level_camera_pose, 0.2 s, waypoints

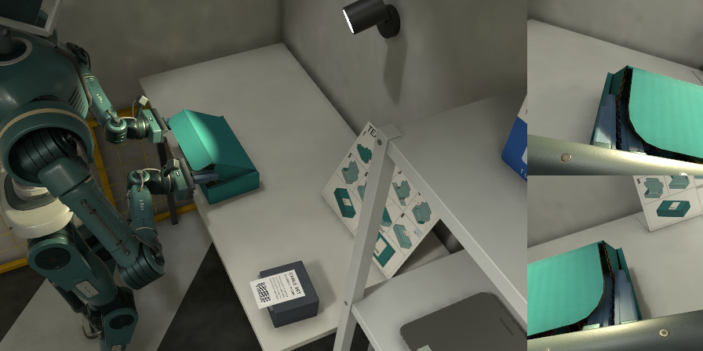R -136 1152 1067, 90 23 38, 38 6 -92, 2. L -235 1152 1283, 88 23 42, 44 -4 -90, 2. Base. Camera 2072, 0 73 68, 100 0 0
R466788517590523538538506408002 L441788571588523542544496410002 B500500500

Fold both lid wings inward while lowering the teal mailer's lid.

R464788516589523538538505408014 L441788570588523541543497410000 B500500499
